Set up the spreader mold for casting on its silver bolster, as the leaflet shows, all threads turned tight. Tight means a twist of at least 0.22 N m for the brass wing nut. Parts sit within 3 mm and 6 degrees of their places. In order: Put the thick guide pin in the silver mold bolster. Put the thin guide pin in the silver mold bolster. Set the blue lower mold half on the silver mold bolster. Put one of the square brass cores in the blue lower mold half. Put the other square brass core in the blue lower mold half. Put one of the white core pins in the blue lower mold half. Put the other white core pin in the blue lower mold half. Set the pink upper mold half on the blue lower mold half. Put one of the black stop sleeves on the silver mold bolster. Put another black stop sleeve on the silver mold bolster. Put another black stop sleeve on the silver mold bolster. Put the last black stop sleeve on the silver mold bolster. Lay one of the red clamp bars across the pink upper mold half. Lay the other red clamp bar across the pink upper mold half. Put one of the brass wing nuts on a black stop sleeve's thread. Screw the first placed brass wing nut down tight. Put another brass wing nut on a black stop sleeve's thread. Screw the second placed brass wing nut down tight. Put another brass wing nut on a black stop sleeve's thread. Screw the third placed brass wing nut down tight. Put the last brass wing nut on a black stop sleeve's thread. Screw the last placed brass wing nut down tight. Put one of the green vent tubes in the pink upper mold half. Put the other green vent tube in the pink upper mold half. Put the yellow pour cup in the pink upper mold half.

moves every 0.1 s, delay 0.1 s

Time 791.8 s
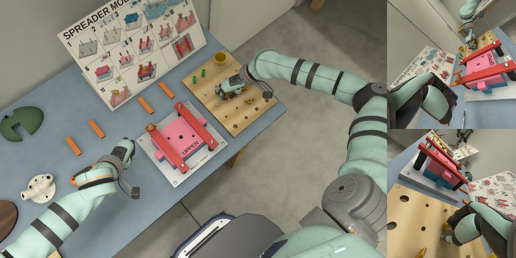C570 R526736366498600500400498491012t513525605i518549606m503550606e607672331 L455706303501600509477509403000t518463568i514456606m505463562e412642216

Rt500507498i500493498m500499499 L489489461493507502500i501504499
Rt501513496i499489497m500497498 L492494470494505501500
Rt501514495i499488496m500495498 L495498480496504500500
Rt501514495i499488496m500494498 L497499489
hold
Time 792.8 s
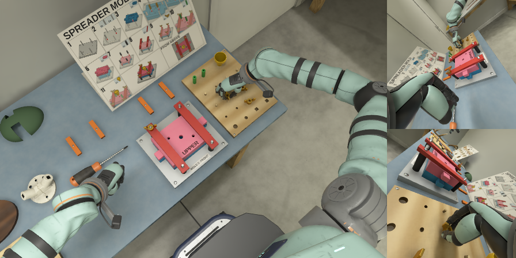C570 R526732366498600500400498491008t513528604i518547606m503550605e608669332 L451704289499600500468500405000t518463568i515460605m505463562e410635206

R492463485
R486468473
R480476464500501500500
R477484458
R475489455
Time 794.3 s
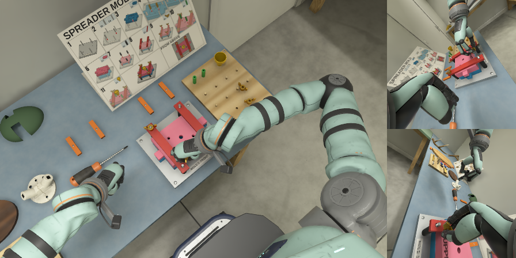C570 R491714305498600501400498495007t513528604i518545605m503550606e582675338 L450704289499600500468500405000t518463568i515460605m505463562e410635206

R498504493
hold
R501499499i498491497m501492496
hold
hold
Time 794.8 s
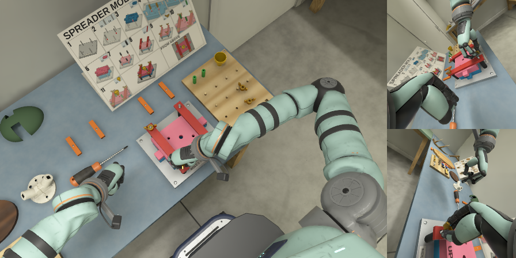C570 R491715303498600501400498495007t513528604i517545606m503550605e581676337 L451704289499600500468500405000t518463568i515460605m505463562e410635206

hold
hold
R501499500
hold
hold
hold
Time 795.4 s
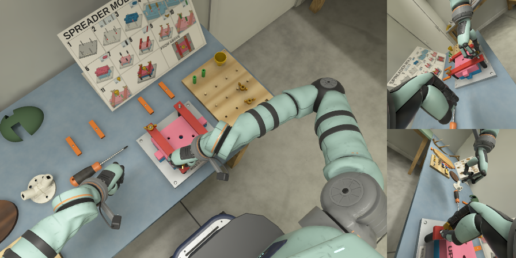C570 R491715303498600500400498495007t514528604i517545606m503550605e581676337 L450704289499600500468500405000t518463568i515460605m505463562e410635206

R501499498499500502500
R501500496498500503500
R501501497498500502500
R500501498
R500502499
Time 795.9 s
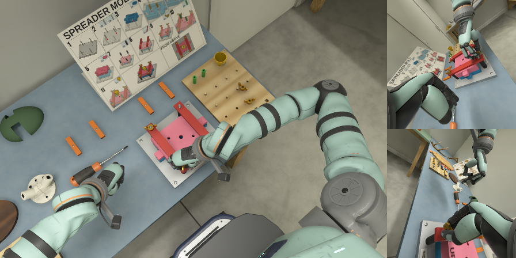C570 R490716302495600498400495495007t514528604i517545606m503550605e582678336 L451704289499600500468500405000t518463568i515460605m505463562e410635206

R500502499
R501504499
R501505499500503500500t500515495m501492496
R500503499500515500500
R500500500500528500500
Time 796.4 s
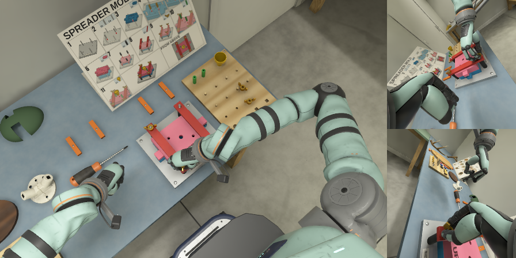C570 R490718302495600498400495504006t513528604i517544605m503550605e582681335 L450704289499600500468500405000t518463568i515460605m505463562e410635206

R499500500501538500500i500493497
R499500501501543500500
R499500501500537500500
R500500501501527500500
R501499501501515500500
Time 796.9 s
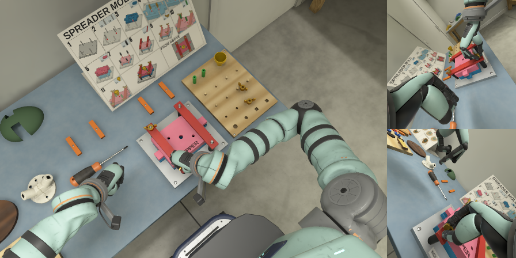C570 R489718302495600502423495564006t512528604i518544605m503551605e570694327 L450704289499600500468500405000t518463568i515460605m505463562e410635206

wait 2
Rt501511496i500496498m501493497
Rt500504499i500499499m500498499
R501498500t500499500i500501500m500501500
Rt500499500m500501500
R501498500t500498500i500502500m500502500
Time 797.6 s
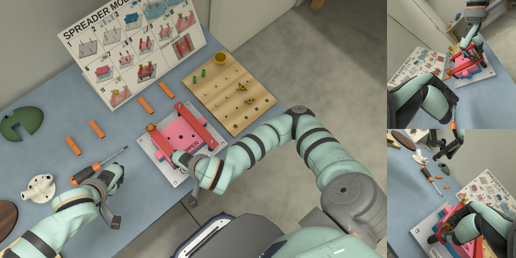C570 R489718302495600502426495567010t512526604i518545605m503552605e569695326 L450704289499600500468500405000t518463568i515460605m505463562e410635206

R501496500t500498500i500503500m500502500 L502498500
R501488500t500495500i500508500m500505500 L506495501
R503481501t500490500i500516500m500510500 L513493502500498500500
R510480508t501492500i499515500m500508500 L526496505500496500500
R518482517t501495500i500509500 L539501509500494500500
R526492527500501500500i500503500m500501500 L546505511500493500500
